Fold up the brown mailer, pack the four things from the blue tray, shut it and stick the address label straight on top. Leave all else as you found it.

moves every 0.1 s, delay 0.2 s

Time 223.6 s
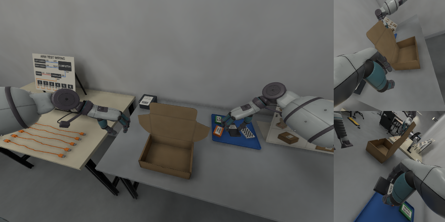C542 R594627355498600501400498505051t521518653i530590654m506590654e652577252 L444615348513599504404514474031t521468653i530416655m506415654e334539264

R464498453500506502500e514499467
R464499453500505501500e513498469
R463498453500505501500e511497472
R462497455499506502500e509497475
R458498459499506502500
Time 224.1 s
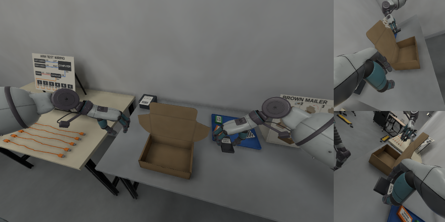C542 R573625328498600501401498517051t521519653i530590654m506590654e659576235 L444615348513599504404514474031t521468653i530416655m506415654e334539264

R454498466499506501500
R448498479500505501500
R444499493500505501500
R443500506500506501500e478519538
R444500515500506501500e474519544
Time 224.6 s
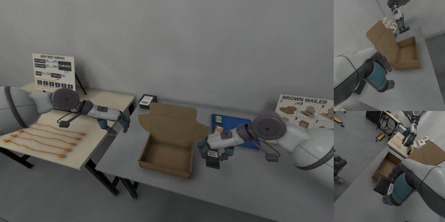C542 R550625317498600501404498526051t521519653i530590654m506590654e657580236 L444615348513599504404514474031t521468653i530416655m506415654e334539264

R444499518500506501500e470519546
R444499519500506501500
R445499519501506500500
R445500520501505500500
R445501519501504500500
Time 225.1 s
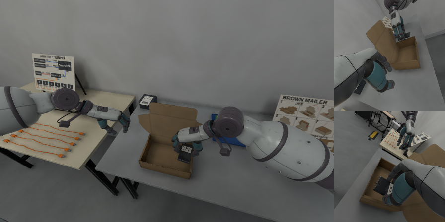C542 R520625326497600500407498537051t521519653i530590654m506590654e641590260 L444615348513599504404513474031t521468653i530416655m506415654e334539264

R447503519501503501500
R457512515e466512526
R471520510
R486515505
R496506502
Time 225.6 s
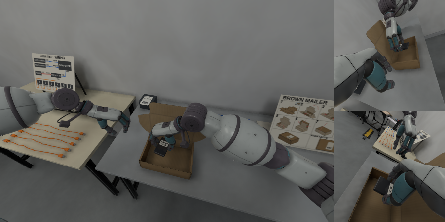C542 R496630335497600500409497541051t521519653i530590654m506590654e622597276 L444615348513599504404514474031t521468653i530416655m506415654e335539264

hold
hold
hold
hold
R501514500
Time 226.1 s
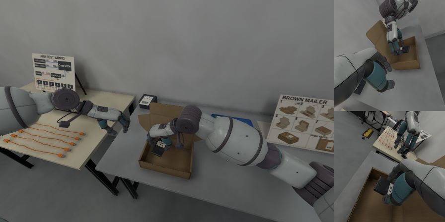C542 R495631335497600501409497541051t521519653i530590654m506590654e621599277 L444615348513599504404514474031t521468653i530416655m506415654e334539264

R502527499
R502534498
R501532499
R500533500
R500531500
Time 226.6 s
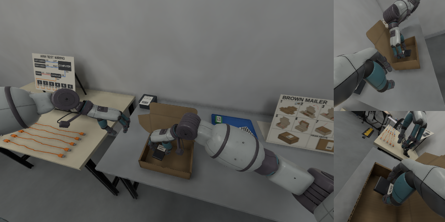C542 R496645335497600501409497541051t521519653i530590654m506590654e621604272 L444615348513599504404514474031t521468653i530416655m506415654e334539264

R500525500
R500519499t501512499i499493499m500496499
R500511499t500504500i500498500m500499500
R500504500t500499500i500501500m500501500
hold
